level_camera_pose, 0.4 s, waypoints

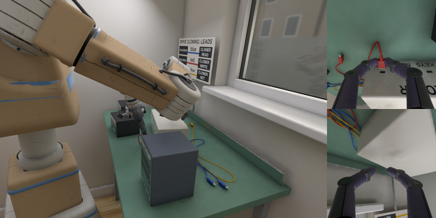R 83 305 784, 33 79 52, -81 -5 58, 21, tips 0 -19 146, 0 18 146. L -67 392 761, 31 95 1, -16 4 99, 9, tips 0 13 145, 0 -13 146. Base. Camera 446, 1 33 95, 100 -4 0
R521576446533579552419495558021t500500500i500500500 L483598440531595501484504599009t500500500i500500500 B500500500

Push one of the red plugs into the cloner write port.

R521577446535579551418500557021t500499500 L483599440532595505483501599000t500476487i500535478
